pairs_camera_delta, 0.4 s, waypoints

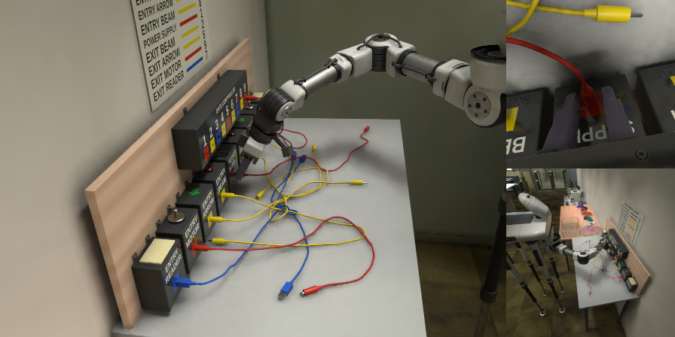R -33 9 1249, -41 75 52, -22 48 -85, 26. Base. Camera 643, -8 -88 -47

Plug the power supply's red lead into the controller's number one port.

position x=+6 y=-6 z=-4 rotation rx=+0.1 ry=+0.0 rz=+0.0 grip=+2 | base forward=-1 left=+0 turn_left=+0.0
